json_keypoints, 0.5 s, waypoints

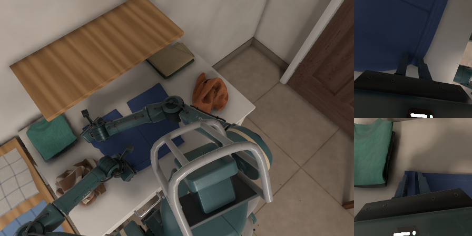R 624 101 798, 64 10 -76, 16 -99 0, 26. L 344 69 797, -1 -34 -94, -100 1 1, 26. Base. Camera 7 129 1891, 31 -30 -90, -68 -73 1
{"right": {"points": [546.2, 87.9, 888.6, 619.8, 123.0, 797.6, 627.2, 78.0, 797.7]}, "left": {"points": [344.6, 109.9, 910.1, 320.8, 69.5, 797.3, 366.6, 69.1, 797.0]}, "base": [0.0, 0.0, 0.000]}

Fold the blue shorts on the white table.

{"right": {"points": [547.5, 82.3, 883.4, 622.3, 111.1, 792.6, 627.8, 77.5, 792.8]}, "left": {"points": [350.8, 110.4, 907.0, 332.8, 69.8, 794.2, 367.2, 69.6, 794.1]}, "base": [-0.2, 0.0, 0.000]}
